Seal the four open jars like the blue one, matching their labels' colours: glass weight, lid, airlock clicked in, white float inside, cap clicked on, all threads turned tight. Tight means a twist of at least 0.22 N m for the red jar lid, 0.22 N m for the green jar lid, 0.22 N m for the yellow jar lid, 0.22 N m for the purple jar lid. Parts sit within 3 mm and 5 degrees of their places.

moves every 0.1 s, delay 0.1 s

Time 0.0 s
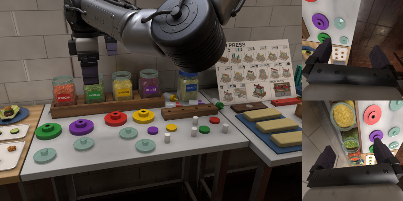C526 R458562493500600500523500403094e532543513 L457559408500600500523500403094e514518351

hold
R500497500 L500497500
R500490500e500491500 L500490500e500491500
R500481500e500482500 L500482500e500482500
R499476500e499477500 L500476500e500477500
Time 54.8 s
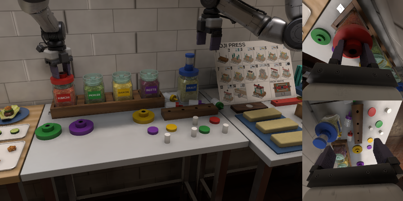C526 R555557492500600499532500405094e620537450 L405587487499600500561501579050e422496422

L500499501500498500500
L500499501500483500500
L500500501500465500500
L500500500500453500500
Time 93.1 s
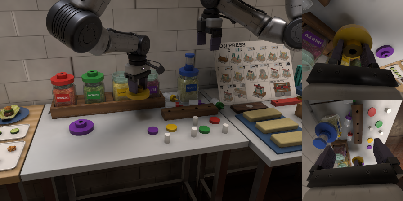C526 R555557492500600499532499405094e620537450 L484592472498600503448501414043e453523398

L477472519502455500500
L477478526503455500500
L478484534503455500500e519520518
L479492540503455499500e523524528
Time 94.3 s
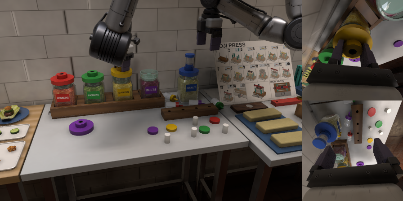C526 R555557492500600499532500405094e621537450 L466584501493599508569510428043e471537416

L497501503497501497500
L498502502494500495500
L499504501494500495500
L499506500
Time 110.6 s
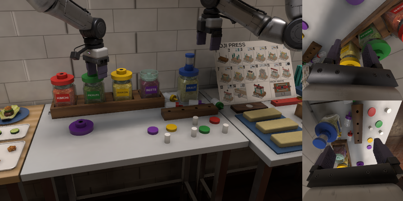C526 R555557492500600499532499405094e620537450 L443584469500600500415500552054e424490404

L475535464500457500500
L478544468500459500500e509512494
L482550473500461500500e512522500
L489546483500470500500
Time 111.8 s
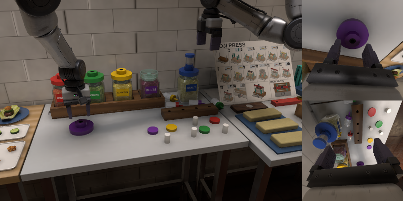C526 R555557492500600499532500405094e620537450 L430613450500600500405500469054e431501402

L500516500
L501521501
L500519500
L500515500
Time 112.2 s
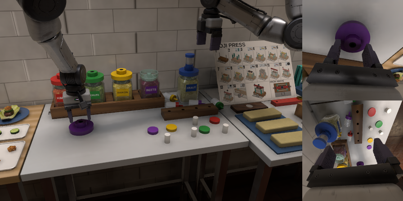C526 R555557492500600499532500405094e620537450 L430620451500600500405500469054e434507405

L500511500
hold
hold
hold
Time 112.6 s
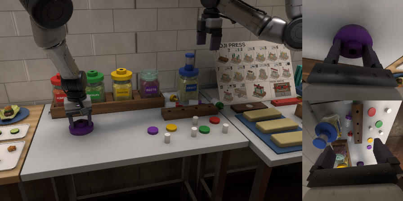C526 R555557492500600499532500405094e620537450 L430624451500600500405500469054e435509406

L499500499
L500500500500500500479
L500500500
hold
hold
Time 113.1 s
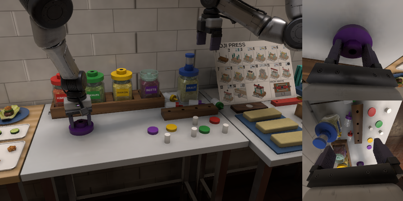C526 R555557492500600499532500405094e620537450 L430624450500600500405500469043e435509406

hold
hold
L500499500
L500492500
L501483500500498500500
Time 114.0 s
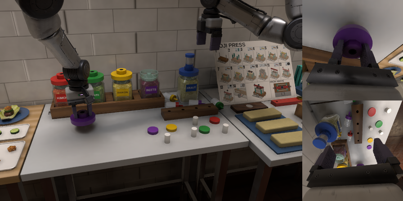C526 R555557492500600499532500405094e620537450 L436608452499600500413499452042e431499398

L552461521502463500500
L556466524502460500500e511513496
L557471527502459500500
L556473531502458500500
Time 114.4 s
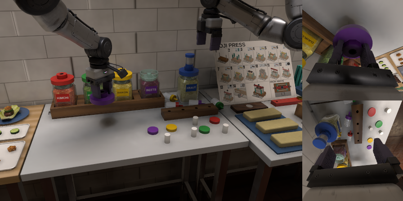C526 R555557492500600499532499405094e620537450 L458592461498600502450501413042e436504395

L556477533502457499500
L555480537503457500500
L552483542503458500500
L548486547503460499500e554550534
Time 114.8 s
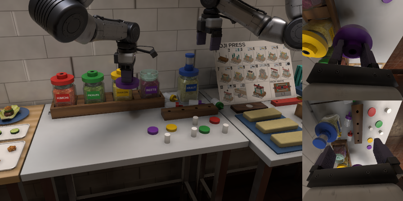C526 R555557492500600499532500405094e620537450 L481583475496600504510504401042e454525401

L539490553503463499500e553543544
L529495558503467500500e551535549
L516501556502474499500e540524548
L505505547502481499500e527514541
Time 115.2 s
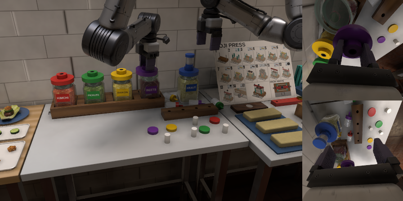C526 R555557492500600500532500405094e620537450 L497579498495600505558508419042e475540421

L499508528502489501500e513506522
L500510509502496502500
L500510499502500501500
L499508499
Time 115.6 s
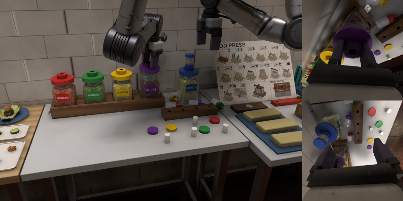C526 R555557492500600499532500405094e620537450 L497583508493600507569510428042e479541426

L497504502
L496501503498500499500
L497502502495500496500
L499503501493500493500
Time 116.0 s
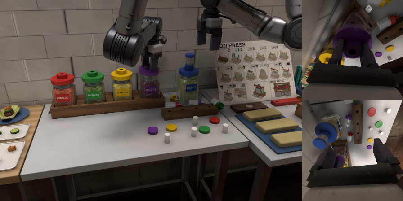C526 R555557492500600499532500405094e620537450 L496585509494600506569508428042e478541428

L500505500495500495500
L501506499
L501504499
hold
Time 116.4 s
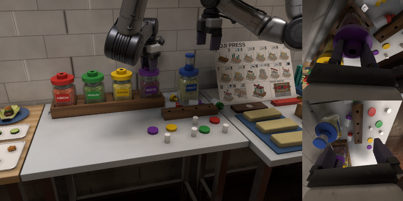C526 R555557492500600499532500405094e620537450 L496586509500600500569500428042e479542429

hold
L500502499500519500500
L500502499500538500500e471491507
L500502499500551500500
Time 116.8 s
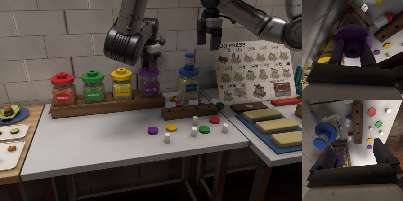C526 R555557492500600499532500405094e620537450 L496586509500600500555500417042e473540430

L500502499500556501500
L500502499500558501500
L500502499500558500500e468482515
L500502499500558500500
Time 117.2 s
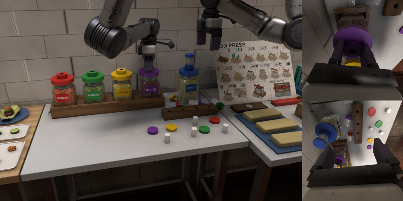C526 R555557492500600499532500405094e620537450 L496586509500600500479500402042e460533436

L500502499500558500500
L500502498500559500500
L500502498500559500500e477482518
L500502499500558500500
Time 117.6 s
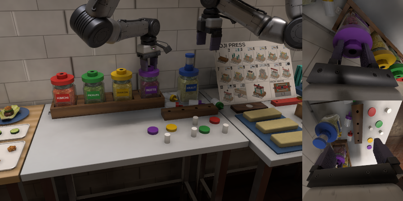C526 R555557492500600499532500405094e621537450 L496586509500600500412500452042e450526443

L499502499500558500500
L499502499500558500500
L499502499500559500500
L499502499500559500500e486481519
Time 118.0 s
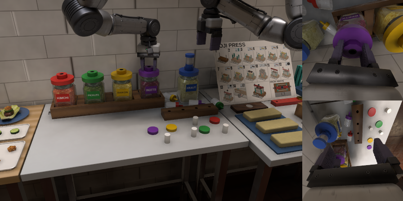C526 R555557492500600499532500405094e620537450 L496587509500600500406500533042e443519450

L499502499500558500500
L499502499500558500500
L499502499500558500500
L499502499500558500500
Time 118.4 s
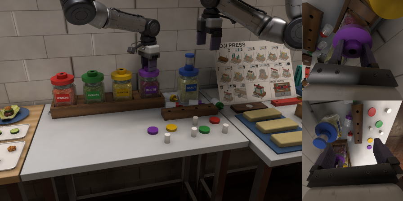C526 R555557492500600499532500405094e621537450 L496587509500600500463500593042e439512458

L499501499500558500500e492480522
L499501499500559500500
L499501499501555500500
L499501499501535500500
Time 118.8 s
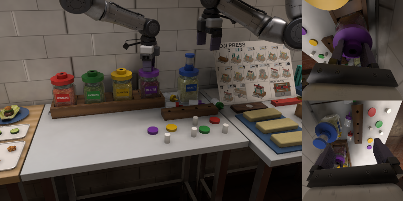C526 R556557492500600499532500405094e620537450 L496587509500600500544500590042e436504467

hold
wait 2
L500500500500500500500
hold
hold
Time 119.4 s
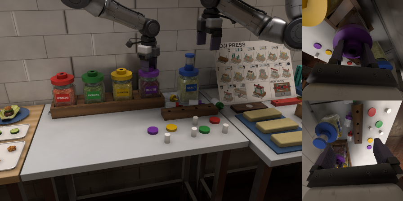C526 R555557492500600499532500405094e620537450 L496587509500600500562500579042e436503469

hold
L499500499500500500512
hold
hold
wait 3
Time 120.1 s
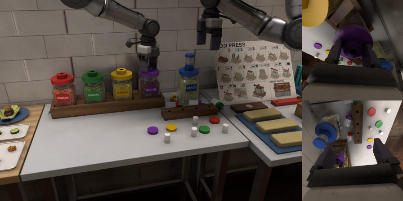C526 R555557492500600499532500405094e620537450 L496587509500600500562500579054e436503468

L501500501500493500500
L500501500500477500500
L500501500500461500500
L500501499500451500500
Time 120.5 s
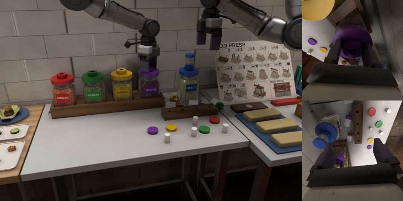C526 R555557492500600499532500405094e620537450 L496587509500600499535501594054e436506465

L500500500501447500500
L500500499500445500500
L500500499500444500500
L500501500500445500500e508516484
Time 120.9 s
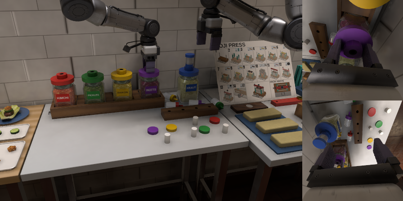C526 R555557492500600499532500405094e620537450 L496587509500600500458500591054e439513456

L500501500500445500500
L500500500500445500500
L501500499500445500500
L501500500500445500500
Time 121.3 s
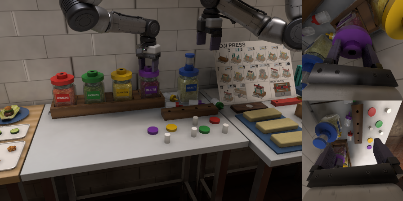C526 R555557492500600499532500405094e620537450 L496587508500600500405500532054e444520449

L501500500500445500500
L500500500500445500500e516515485
L500500500500453500500
L500500501500474500500
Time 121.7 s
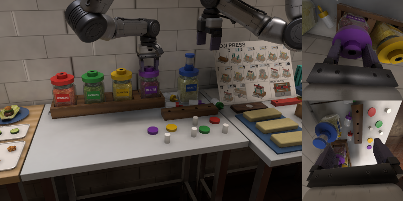C526 R555557492500600499532500405094e620537450 L496587508501600500410500457054e450527442

L500501500500492501500
hold
hold
L500499500500500500479
hold
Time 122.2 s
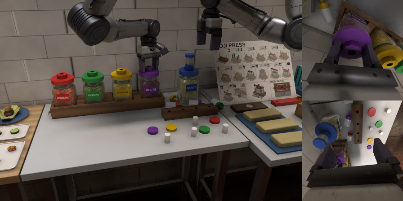C526 R555557492500600499532500405094e620537450 L496587508500600500413500451054e451528442

L500500500
hold
hold
hold
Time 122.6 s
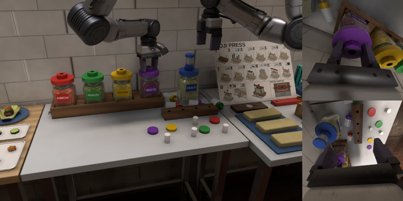C526 R556557492500600499532500405094e620537450 L496587509500600500413500451042e451528442

hold
hold
L499500499500507500500
L499500499500524500500
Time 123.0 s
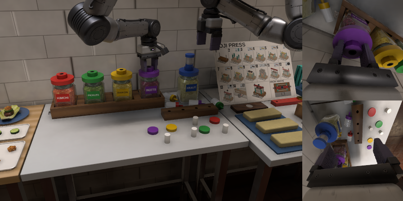C526 R556557492500600499532500405094e620537450 L496587509500600500411500454042e451527442

L499500499500540500500
L499500500500549500500
L499500500500553500500e483482518
L499500500500556500500
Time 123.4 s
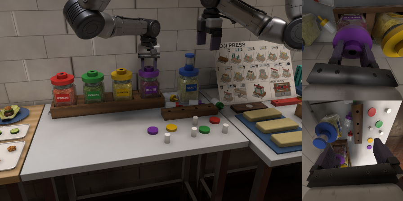C526 R555557492500600499532500405094e620537450 L496587509500600500402500518042e445522448

L499500500500555500500
L500500500500555500500
L500500500500555500500
L500500500500556500500
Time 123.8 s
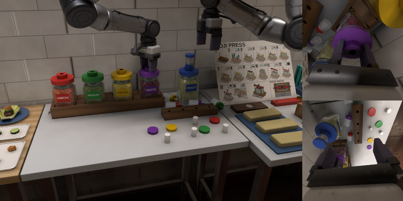C526 R555557492500600499532500405094e620537450 L496587509500600500445500584042e440515455

L500500500500555500500e491481521
L500500500500555500500
L500500500500556500500
L501500499500555500500
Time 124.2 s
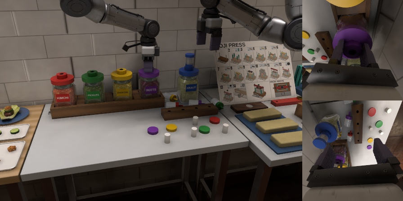C526 R555557492500600499532500405094e620537450 L496587509500600500523500597042e437507464

L500500499500547500500
L500500499500526500500
hold
hold
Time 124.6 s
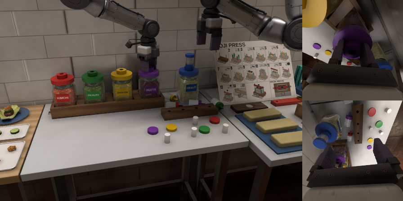C526 R555557492500600499532500405094e620537450 L496588509500600500562500579042e436503468

L500499499500500500512
hold
hold
hold
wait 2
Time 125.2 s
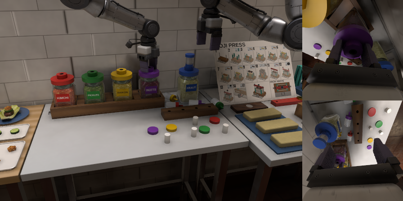C526 R555557492500600499532500405094e620537450 L496587509500600500562500578054e436503468

L500500500500498500500
L500500500500485500500
L500500500500468500500
L500501500500455500500
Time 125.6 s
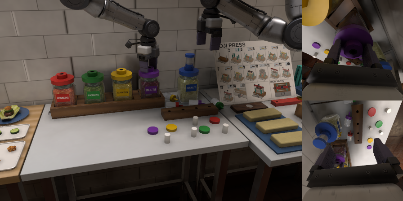C526 R555557492500600499532500405094e620537450 L496587509500600500550500587054e436505465

L500500499500449500500
L500500500500446500500e506515483
L500500500500445500500
L500500500500445500500
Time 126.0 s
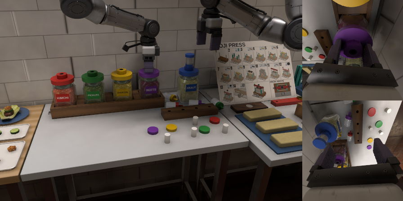C526 R555557492500600499532500405094e620537450 L496587509500600500477500597054e439512458

L500501499500445500500
L501500499500445500500
L501500500500445500500
L501500500500445500500e512515485
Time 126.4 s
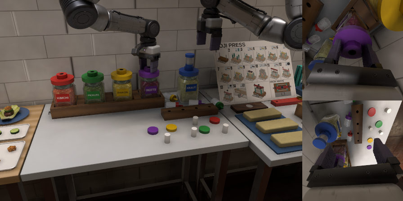C526 R555557492500600499532499405094e620537450 L496587509500600500414500551054e443520450

L500501500500445500500
L500500500500445500500
L501500500500445500500
L501500500500445500500
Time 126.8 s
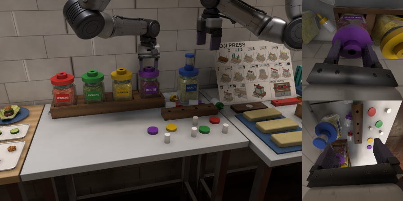C526 R555557492500600499532500405094e620537450 L496587508500600500404500473054e450526443

L500500500500447500500e518515486
L500500500500464500500
L500500501500485500500
hold
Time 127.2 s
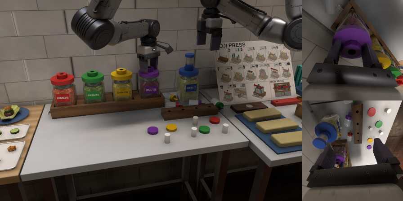C526 R555557492500600499532500405094e620537450 L496587509500600500438500422054e455531439

hold
L500500499500500500480
hold
hold
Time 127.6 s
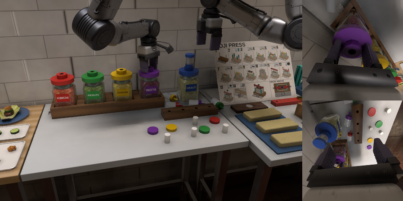C526 R555557492500600499532500405094e620537450 L496587509500600500438500421049e455531438

hold
hold
hold
L499500499500502500500
L499500499500515500500
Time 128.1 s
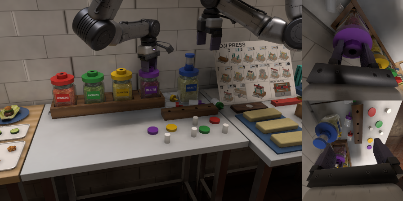C526 R555557492500600499532500405094e620537450 L496587509500600500438500421042e455531439

L499500499500531500500
L499500499500544500500
L499501499500551500500
L499501499500554500500e481482517
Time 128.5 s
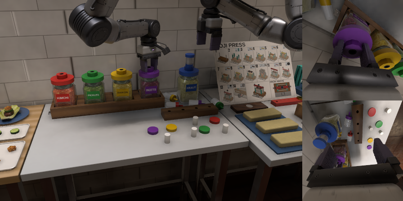C526 R555557492500600499532500405094e620537450 L496587509500600500409500459042e449526443

L499501499500555500500
L499501499500555500500
L499501499500555500500
L499501499500555500500
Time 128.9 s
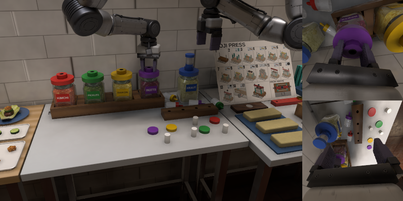C526 R555557492500600499532500405094e620537450 L496588509500600500407500536042e443519451

L499501499500554500500e488482519
L499501499500554500500
L499501500500554500500
L500500500500545500500
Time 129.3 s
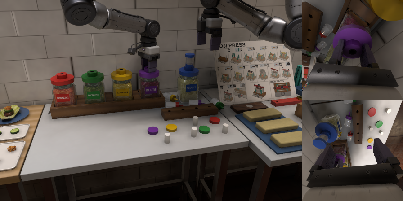C526 R555557492500600499532500405094e620537450 L496588509500600500460500592042e439512458

L501500500500533500500
L500500500500519500500
L500500499500508500493
hold
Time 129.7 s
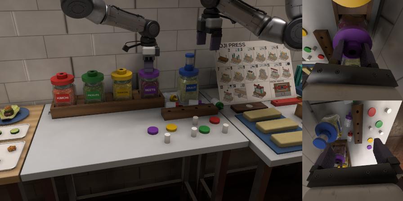C526 R555557492500600499532500405094e620537450 L496588509500600500498500600041e438510461

hold
hold
hold
hold
L501500499500503500514
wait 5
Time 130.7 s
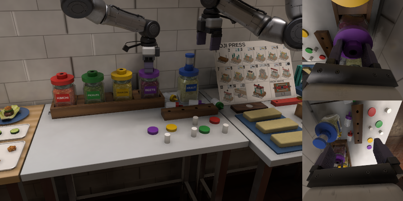C526 R555557492500600499532500405094e620537450 L496588508500600500499500600055e438510461

hold
hold
L500489500
L502479499
